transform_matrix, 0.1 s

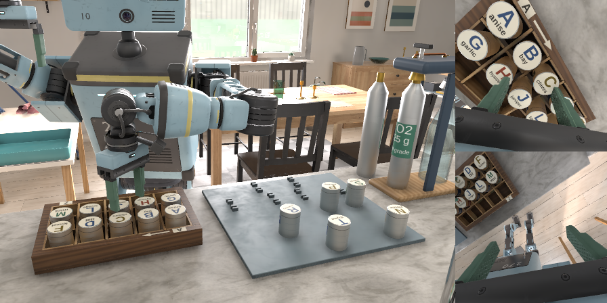R 345 -198 390, 0 0 -100, 0 -100 0, 110. L 485 83 111, 0 0 -100, 89 -46 0, 68. Base. Camera 1223 327 505, -94 -3 -35, -3 100 1
right matrix: 1.000 0.002 0.001 0.345 0.002 -1.000 0.000 -0.198 0.001 0.000 -1.000 0.390; gripper: 0.110
left matrix: 0.457 0.889 0.002 0.485 0.889 -0.457 0.002 0.083 0.003 0.001 -1.000 0.111; gripper: 0.068
base: 0.000 0.000 0.000

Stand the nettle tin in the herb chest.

right matrix: 1.000 0.001 0.001 0.345 0.001 -1.000 0.000 -0.198 0.001 0.000 -1.000 0.390
left matrix: 0.465 0.885 0.002 0.480 0.885 -0.465 0.002 0.136 0.003 0.001 -1.000 0.111
